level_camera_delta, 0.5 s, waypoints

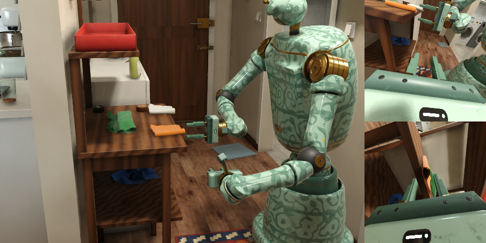R 31 539 1504, -98 0 -19, 0 -100 1, 41. L 126 602 1252, -19 18 97, 98 0 19, 31. Base. Camera 1324, 0 31 95, 100 0 0

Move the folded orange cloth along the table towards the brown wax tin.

R483498493500499500497 B500500500
